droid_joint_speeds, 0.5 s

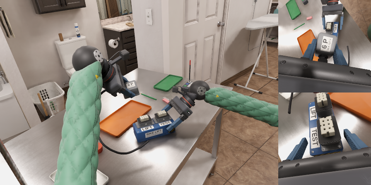R joints 33 19 -41 99 -116 62 -31, 787 87 48, 23 78 -58, 96 -28 0, 98. L joints 44 41 -25 104 -93 91 -75, 794 239 269, 14 -65 -75, -85 30 -42, 41. Torso joints 697. Camera 232 528 603, 76 -44 -49, -55 -83 -10

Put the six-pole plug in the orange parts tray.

[0.13, 0.07, 0.08, 0.25, -0.04, 0.20, 0.27, 0.11, 0.47, -0.30, -0.43, -0.65, -0.03, 0.35, -0.32, 0.71, -0.002]
